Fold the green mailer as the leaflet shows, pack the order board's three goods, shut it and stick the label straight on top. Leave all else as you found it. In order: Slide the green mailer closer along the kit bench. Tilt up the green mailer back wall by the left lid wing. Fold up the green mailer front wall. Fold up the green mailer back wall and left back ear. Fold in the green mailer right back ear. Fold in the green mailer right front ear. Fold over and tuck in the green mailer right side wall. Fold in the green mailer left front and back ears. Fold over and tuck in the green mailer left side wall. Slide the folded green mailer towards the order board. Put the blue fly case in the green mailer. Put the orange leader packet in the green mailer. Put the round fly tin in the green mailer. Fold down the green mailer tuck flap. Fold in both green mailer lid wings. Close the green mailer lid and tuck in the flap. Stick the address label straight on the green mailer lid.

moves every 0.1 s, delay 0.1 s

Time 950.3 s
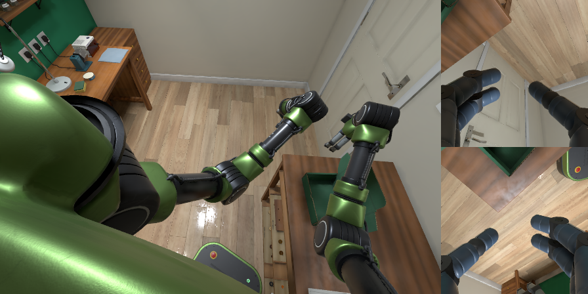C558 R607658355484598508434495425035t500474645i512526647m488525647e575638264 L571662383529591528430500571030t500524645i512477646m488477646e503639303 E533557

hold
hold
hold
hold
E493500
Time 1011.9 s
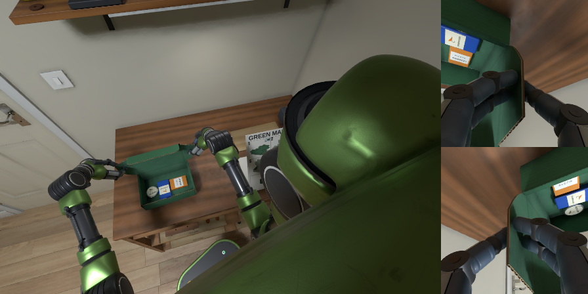C558 R467687364442581507492503400001t500492645i512507646m488514646e537658267 L394687338540581543431497572000t500509645i512495646m488489647e432652230 E459557

hold
R502499493499505501500 L503499493500494499500
R503500486497510501500 L506499487499489497500
R503501480496515502500 L511500482498484496500
R502501477496518503500 L514501481499481495500
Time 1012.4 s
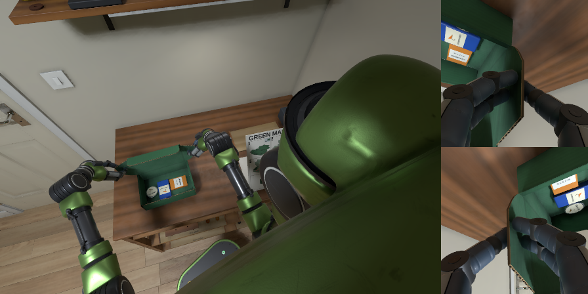C558 R467687362442581509486501401000t500492645i512506646m488513647e539657265 L395687336539580545426498567000t500509645i512495645m488489647e433653228 E459557

R499502476497521504500 L517502481501478495500
R496503476499523505500 L520503483503475494500i500502500m500509497
R493503477500524506500 L522504486504472493500
R491504479500526507500i500497499m500498499 L522504488505470493500
R490504482500528508500 L521505491506469493500
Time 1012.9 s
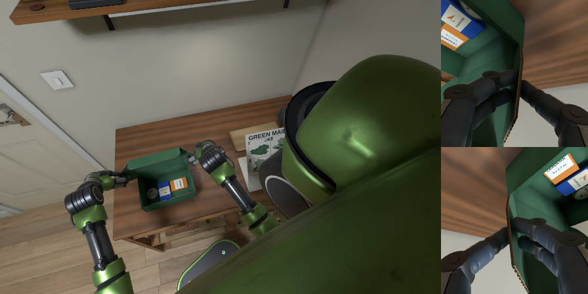C558 R467688354442578525457496410000t500491645i512505646m488509646e546656259 L400688330528577558408504539000t500509645i512494646m488492646e442657217 E459557

R489505484501531509500 L519505493507468493500t500492497i500504498m500504498
R488505485502533511500 L519506495507468492500
R487505485502535512500i500494497 L519506496508468492500
R486506485503535514500 L519507497510469492500i500506497
R486507485505534515500 L518508497512470493500
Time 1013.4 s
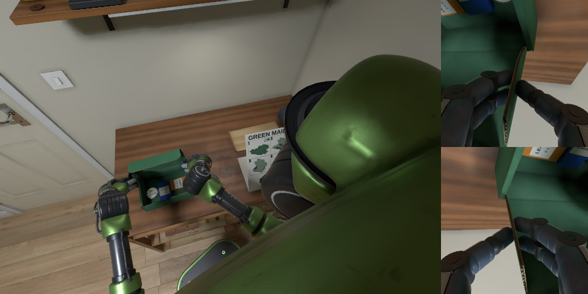C558 R463690348449570550423489437000t500492644i512507646m488510645e552655264 L407689328506569572401512497000t500508644i512493646m488492646e449658207 E459557

R490509485509525514500 L515510494515477495500
R494511486512516512500 L512513491518485499500
R498514486515509510500 L509516489520492502500
R501516487517505509500 L508518488521496504500
R502518487519502508500 L507520488521498506500
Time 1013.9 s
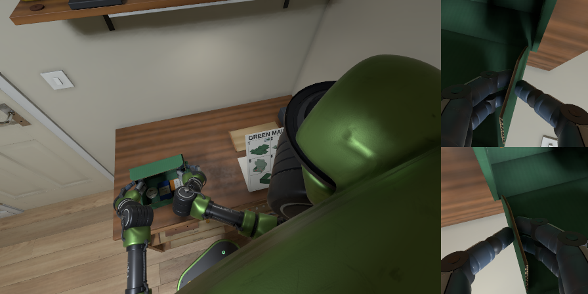C558 R460693343455552573411481459000t500492644i512507646m488510645e552656270 L411693325487550586405519475000t500508644i512493646m488492646e451658198 E459557

R502519488520501507500 L506522489521500507500
R502520489520500507500i500492497m500499500 L506522490520501507500
R502520490520499507500 L506522491519501506500t500494498i500507497m500506497
R502520491520499507500 L505522492519501506500
R501519492519499507500t500505498i500494497 L505520494517501506500
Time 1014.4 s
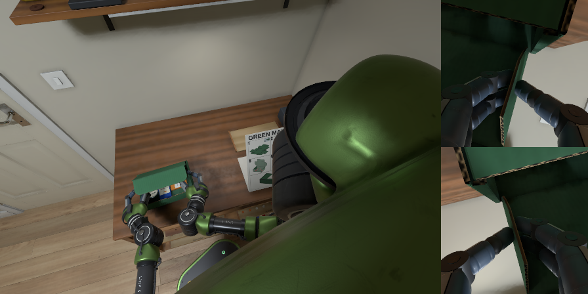C558 R462700339453525584412483456000t500492644i512507646m488510646e554656274 L413700321483523596404516478000t500508644i512493646m488492646e452657191 E459557

R500514495514499505500t500502500i500498499m500500499 L504515496513502504500
R500508497t500499500i500501500m500501500
Rt500498500i500502500m500503500
Rt500497500i500503500m500504501 L502502500
Rt500496500i500505500m500505501 L502502500
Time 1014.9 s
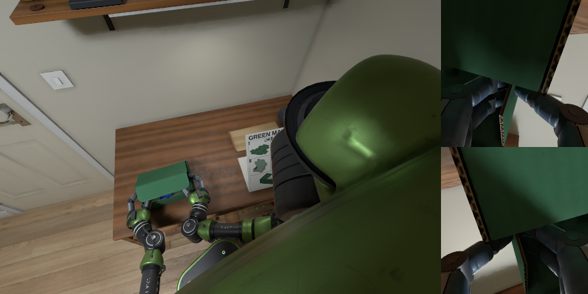C558 R462704337451510587413485452003t500490645i512509646m488512646e551656275 L414703320483509598403515482000t500508644i512493646m488492645e452658192 E459557

Rt500487500i500513500m500512501
Rt500485500i500512500m500509500
Rt500487500i500509500m500506500
hold
Rt500501500
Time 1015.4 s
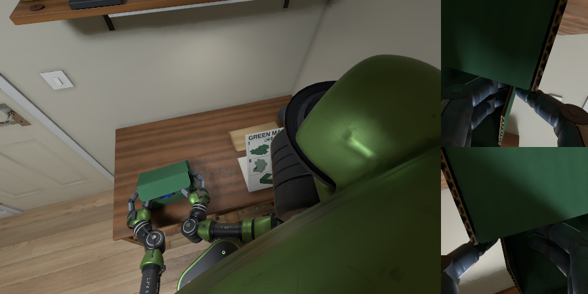C558 R462704337451510586413485452032t500473645i512522646m488522646e551656275 L414703320483509598403515482000t500508644i512493646m488491646e452658192 E459557

R502499497
R504499492t500504500
R511498480
R516496470500500499500t500496500i500506500m500506500
R515495472498499493500t500487500i500514500m500514500
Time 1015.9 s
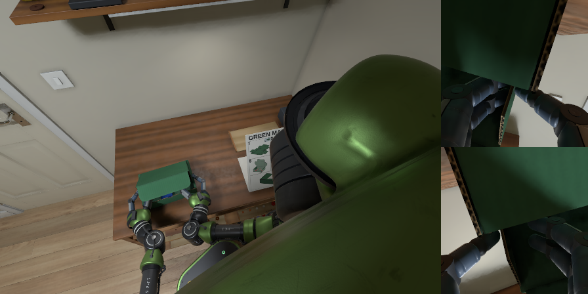C558 R464704333451510587413485452030t500476645i512523647m488522646e552656276 L414703320483509598403515482000t500508644i512493646m488491646e452658192 E459557

R511495480496498487500t500479500i500521500m500522500
R505495488494497481500t500480500i500520500m500521500
R503495491493496477500i500514500
R502493490491495473500
R503492489490494471500
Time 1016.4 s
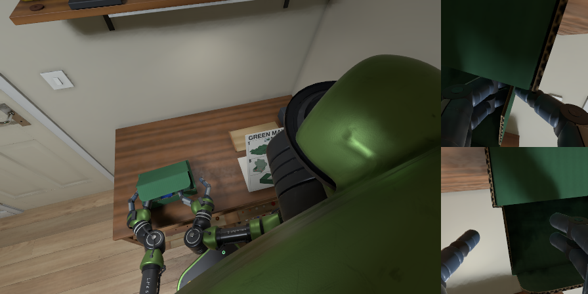C558 R467702326452526584413501450078t500452645i512547647m488547647e557655279 L414703320483509598403515482000t500508644i512493646m488491646e452658192 E459557

R504491488489493470500t500499500
R504490488488492470500
R504488488488490471500
R503485488488489472500
R503483489488487473500
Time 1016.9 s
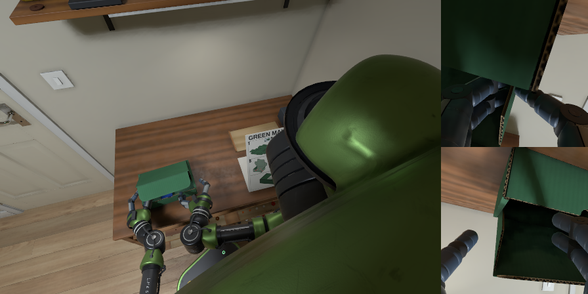C558 R469699321460557572425526439080t500451645i512548647m488548647e561654280 L414703320483509598403515482000t500508644i512493646m488491646e452658192 E459557

R501480490487487474500
R498477492487487475500
R495475494486487477500
R490474498486487479500
R485473501485486481500
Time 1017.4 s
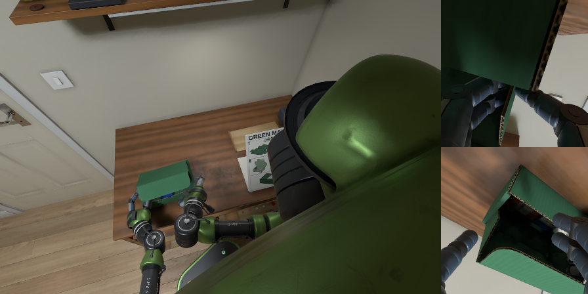C558 R468691318473580553449536421080t500451645i512548647m488548647e561654278 L414703320483509598403515482000t500508644i512493646m488491646e452658192 E459557

R479474505484485483500
R475476507482483484500
R471479510481480486500
R467482512480477488500
R464485515478474490500
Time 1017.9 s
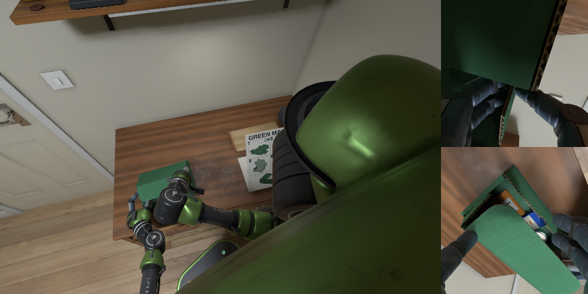C558 R459682319485595527477523406080t500451645i512548647m488548647e547657274 L414703320483509598403515482000t500508644i512493646m488491646e452658192 E459557

R463489516477472492500
R466492516478472495500
R470494515481474498500
R475496512484478500500
R480497510486482501500
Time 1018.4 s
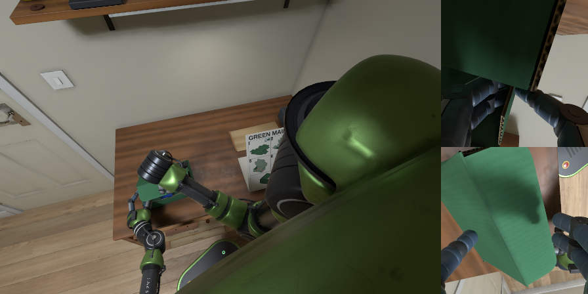C558 R445679324491599493514494401080t500451645i512548647m488548647e527658279 L414703320483509598403515482000t500508644i512493646m488491646e452658192 E459557

R487498506491488501500 Lt500495498m500508497
hold
hold
hold
hold
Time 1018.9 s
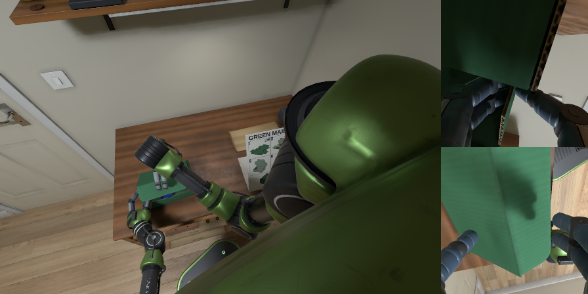C558 R441679326492598482528485405080t500451645i512548647m488548647e520657283 L414703320483509598403515482000t500508644i512493646m488491646e452658192 E459557

R501507501498499499500 Lt500492497i500508497m500509496
R502514502497499499500t500499500
R502519503496498499500 Lt500497499i500502499m500503499
R503519503496498499500 L501501499t500501500i500499500m500499500
R502514502 L502501496t500503500i500497500m500498500
L504501491t500504500i500497500m500497500
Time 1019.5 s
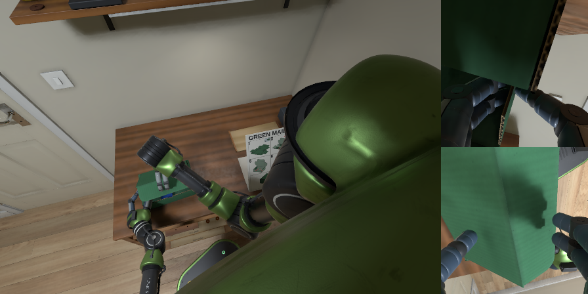C558 R441684327494597478529480406081t500450645i512548647m488548647e520657283 L414703320483509598403515482000t500509645i512493646m488490646e452658192 E459557

L509500478t500504500i500495500m500496500
L512500466499500499500t500504500i500495500m500496500
L509499465497499496500t500512500i500487500m500488500
L503498470494499492500t500519500i500480500m500481500
L497498477491499488500t500517500i500482500
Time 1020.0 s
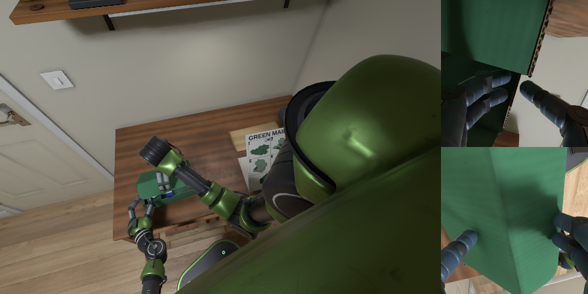C558 R442686327495597476529479407081t500450645i512549647m488548647e520657283 L417704311483511598403516482015t500516645i512485646m488484646e453656183 E459557

L493499482490499486500i500488500
L491501485489498485500t500505500
L490501489489498485500
L489501492490498485500
L489501495490499485500
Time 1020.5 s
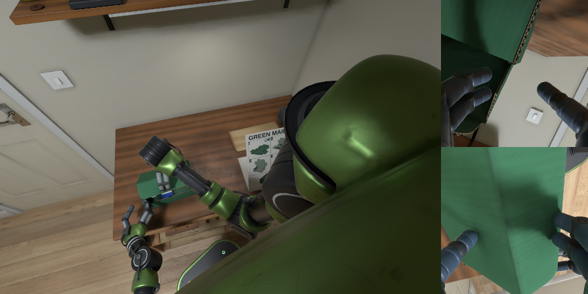C558 R441686327495597477529479407082t500450645i512549647m488548647e520657283 L414705303484527595408531476049t500534645i512467646m488468646e456654176 E459557

L488501498490499484500
L488501501489500483500
L488501505488501482500
L489502508487503482500
L490502512486506481500
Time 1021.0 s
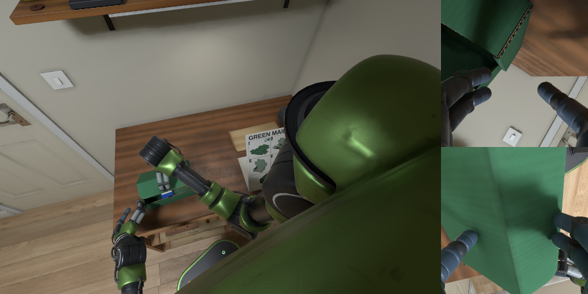C558 R441686327495597477530479407082t500450645i512549647m488548647e520657283 L409706303491543590417547469049t500534645i512467646m488468646e460655180 E459557

L490503514485510480500
L489503518484515478500
L489503520483519476500
L490503522483523476500
L491502523483526476500
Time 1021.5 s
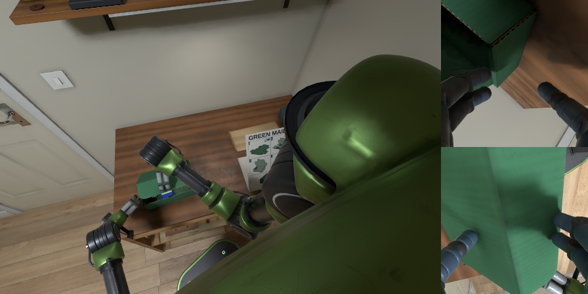C558 R441686327495597477529479407082t500450645i512549647m488548647e520657283 L405708308517559579429563468049t500534645i512467646m488468646e454658197 E459557

L492501522484527477500
L493500521486526479500
L495499518488524482500
L497500514491520486500
Ri500499499 L502508510494513491500
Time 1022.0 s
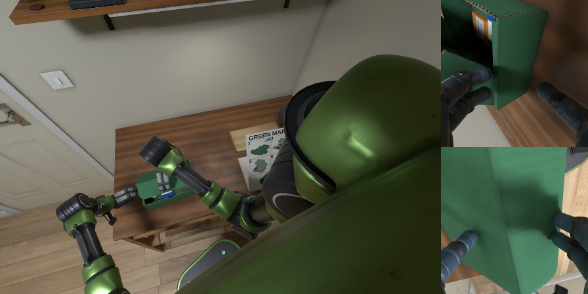C558 R442686327495597477529479407082t500450645i512549647m488548647e521657283 L403710317560561552441578477049t500534645i512467646m488468646e433654224 E459557

L506516506
L506520503
Ri500499500 L503518500
L500511499
hold
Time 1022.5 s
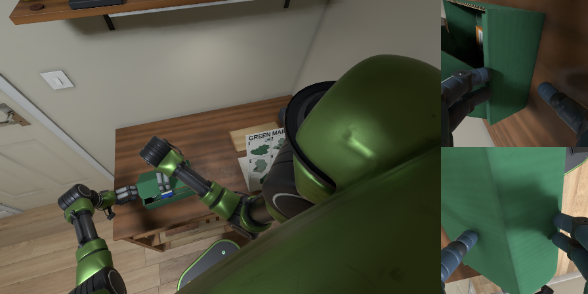C558 R442686327495597477529479407081t500450645i512549646m488548647e521657283 L404715319570558541445581480051t500534645i512465646m488468646e426649233 E459557

Ri500500501 Li500505500
Li500508500
Ri500500501 Li500509500
Li500511500
L502503499i500512500
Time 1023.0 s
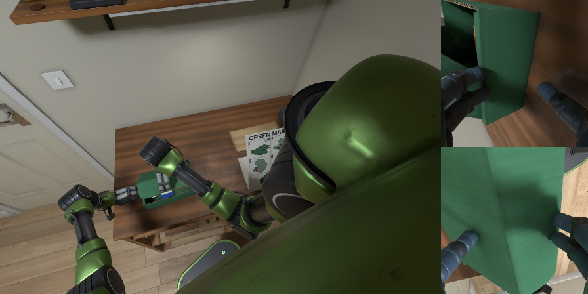C558 R442686327495597477529479407081t500450645i512549647m488548647e520657283 L403716319571557542446582480053t500534645i512461647m488467646e426649234 E459557

L501505499i500513499
L501507499i500514499
Li500516499
Li500518498
Li500521498
Li500522497
Li500524497
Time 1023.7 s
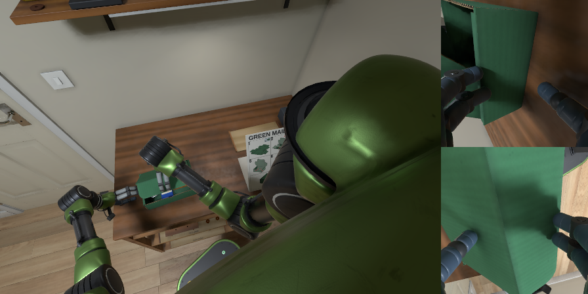C558 R442686327495597477529479407081t500450645i512549647m488548647e520657283 L403716319571557542447582480054t500534645i512458647m488467646e425649235 E459557

R501500500t500505500i500497500m500496500 Li500525496
R502503498503500501500i500496500m500495500 Li500527496
R503506497507501502500t500505500i500496500m500495500 Li500528495
R504508497511501504500t500501500i500495500m500495500 Li500530495
R504509497514501506500i500500499m500495500 Li500531494
R503509499517501507500i500501500m500495500 Li500532493
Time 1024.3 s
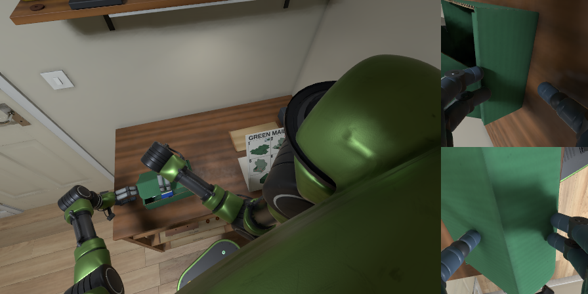C558 R442687327492598484529487405073t500454645i512546647m488543646e523658281 L403716319571556542447582480053t500534645i512459647m488467646e425649235 E459557

R502510500518501508500t500505500i500497500m500498500 Li500533493
R501511501519501509500t500507500i500495500m500497500 Li500534492
R500512501519501509500t500507500i500494500m500497500 Li500535492
R500512501520501510500t500506500i500494500m500494500 Li500536491
R500512501520501511500t500505500i500494500m500493500 Li500536491
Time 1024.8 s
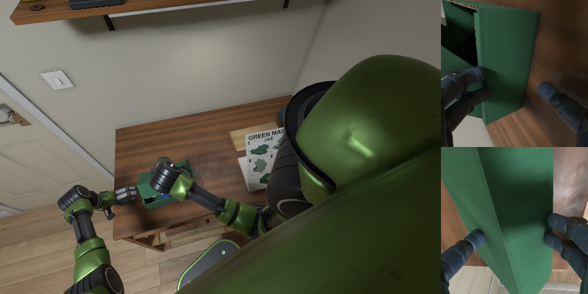C558 R442691327480598509527514405064t500460645i512543646m488539646e535658276 L402716320571556542447582480053t500534645i512461647m488467646e424648235 E459557

R501512501521500513500t500505500i500494500m500493500 Li500537490
R501512500520499513500t500505500i500495500m500493500 Li500538490
R501512500520499514500t500505500i500495500m500493500 Li500539489
R501511500518499513500t500505500i500495500m500494500 Li500539489
R501508500513499510500t500505499i500495499m500494499 Li500540488
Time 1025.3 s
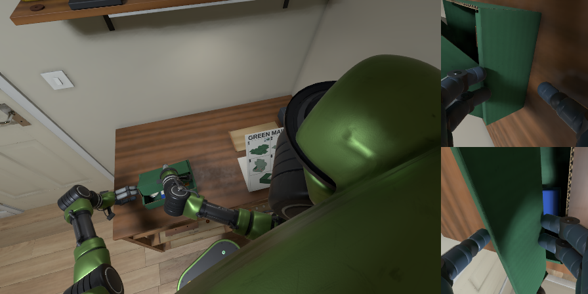C558 R442695328464587534522544413051t500466645i512535646m488532646e548657273 L402716320572556542447582480052t500534645i512462647m488467646e424648235 E459557

Rt500505499m500494499 Li500541488
Rt500505499i500497500m500495500 Li500541487
Rt500505499 Li500542487
R500502500 Li500542486
Rt500506499i500498500m500496500
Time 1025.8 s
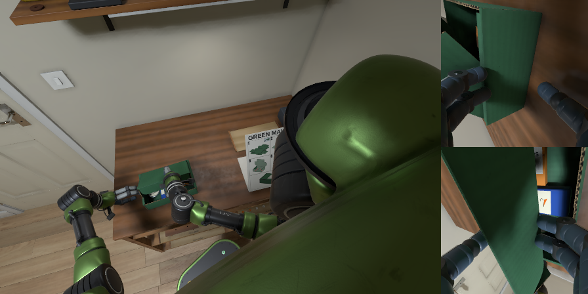C558 R442696328458581541519553417046t500468645i512532646m488529646e552656272 L402716320572556542447583480052t500534645i512463647m488467646e424648235 E459557

hold
R500504499501500500500
R501507497502500501500 Li500542485
R502510496
R502511495499500500500
R502511494496501497500 Li500542485
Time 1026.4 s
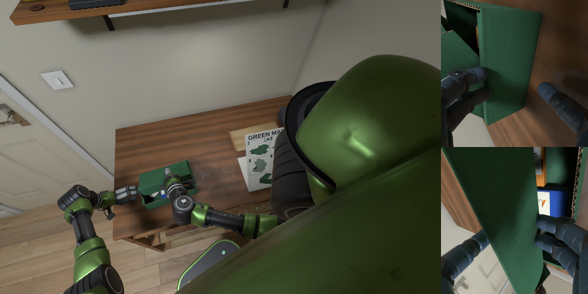C558 R442697328457580543519554418045t500468645i512531646m488529647e553656272 L402716320572556542447583480052t500534645i512463647m488467646e424648235 E459557

R502510494493501495500
R501509494491502493500 L500508499
R501509495490502493500
R502509493492501494500t500503500i500499500m500497499
R503510490t500501500i500501500m500499500
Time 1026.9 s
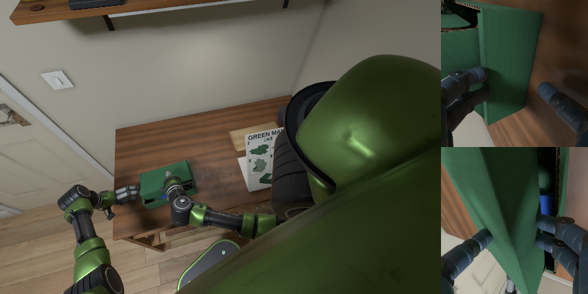C558 R443701325462585537521546414045t500468645i512531646m488530647e551656273 L402715320572556542447583480051t500534645i512463647m488467646e424648235 E459557

R503511487497500498500t500499500i500502500m500501500
R504514485t500499500i500503500m500502500
R503517486t500499500i500504500m500503500
R503523489t500495500i500509501m500510500
R502523492t500492500i500509501m500511500
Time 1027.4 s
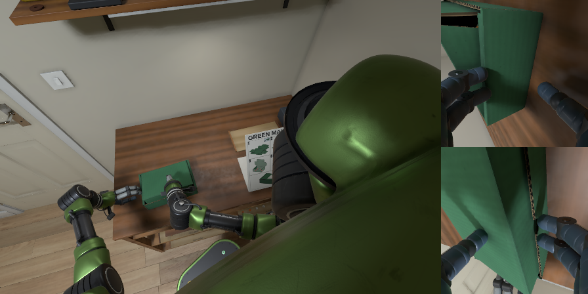C558 R444705320465588533522542412054t500462645i512533646m488532647e552656274 L402715320572556542447583480051t500534645i512464647m488467646e424648235 E459557

R501521495t500493500i500507500
R500516498
Rt500497500
Rt500499500
hold
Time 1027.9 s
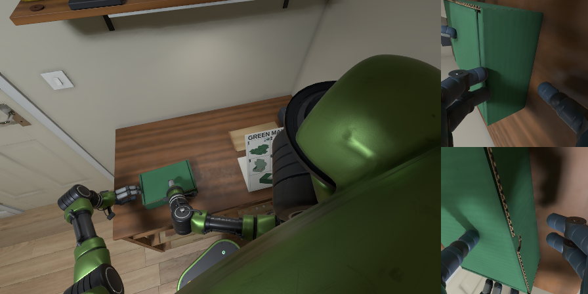C558 R445712318465588533522542412073t500452645i512543647m488543647e552656274 L402715320572556542447582480051t500534645i512464647m488467646e424648235 E459557

Rt500501500
Rt500502500
hold
Rt500503501
R499500501 L500507499t500502500i500540486m500497500
R500494500t500504501 L500500499
R502486499499501499500t500505500i500496500m500496500 L500492499499500503500
R513479500496505497500t500511500i500495500m500495500 L499485498m500499501
R526474503493510495500i500495500 L499482498t500496501i500518496m500504501
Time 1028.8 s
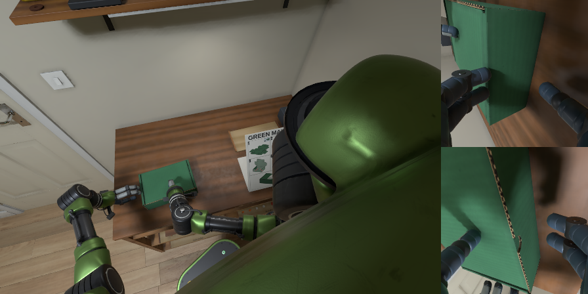C558 R445711318465588533522541412070t500455646i512542647m488542647e553656274 L403714320571556542447582480051t500536645i512470645m488465646e424649235 E459557

R541469510490516491500t500505500i500495500m500495500 L500482499499495499500i500481507
R553465516488521489500i500499500m500499500 L501485499497489496500t500495500i500472510m500505500
R559464525488525486500t500506499i500495500m500494499 L502490500494483493500t500495500i500478506m500505500
R560465532488527485500t500502500i500497500m500497500 L501491501492478490500t500495500m500506500
R558467540489528485500t500506499i500495499m500495499 L501492502491474488500t500495500m500506500
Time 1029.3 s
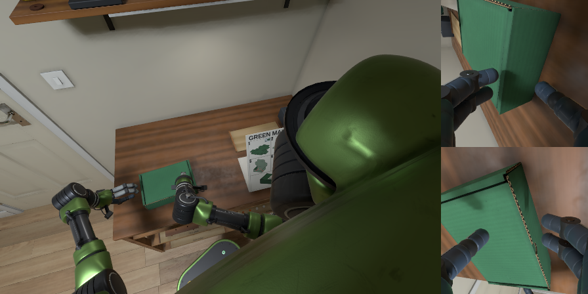C558 R462699322482595527505528404055t500464646i512536647m488536647e556655270 L403708319568557546451582472042t500530645i512472646m488470647e427650232 E459557

R556469544491529486500t500498500i500499500m500499500 L501491503489471486500t500495500i500498500m500506500
R555471548492530486500t500498500m500501500 L502490504488469484500t500495500m500506500
R555472551493531487500 L502489504486467483500t500495500m500506500
R556474553493531487500m500501500 L503489504485466482500t500495500m500506500
R556476555493531488500 L503489504484466482500t500495500m500506500
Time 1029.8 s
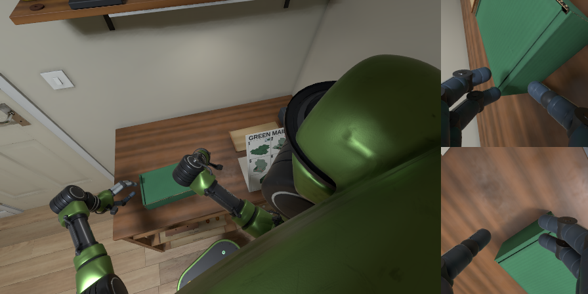C558 R484687340509598515471517406051t500465645i512534647m488534647e544657269 L403705321557553563484583446032t500523646i512467647m488479647e429652229 E459557

R555478556494531490500 L504490505484467481500t500495500m500506500
R556480557495531491500 L505491505484468480500t500495500m500506500
R557482557496530493500 L506492506483468480500t500495500m500506500
R558485557497530494500 L507492506483469480500t500495500m500506500
R560488556499530497500 L508493507482470480500t500495500m500506500
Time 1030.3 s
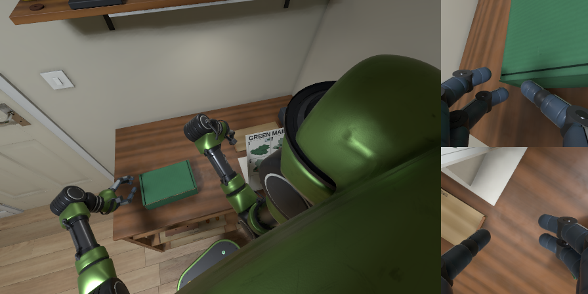C558 R506679362524597498437514424052t500465645i512534647m488534646e528658283 L404701324538555574533566433021t500515646i512467647m488488647e431653227 E459557

R561492555501530499500 L508493506482471479500t500495500m500506500
R563496553504531501500 L508493507482472479500t500495500m500505500
R565500551506532503500 L508494507481473479500t500495500
R567503549508533504500 L508494507480474479500t500495498i500505499m500505498
R568506547510534506500 L509494507478474479500t500498500i500504500m500501500
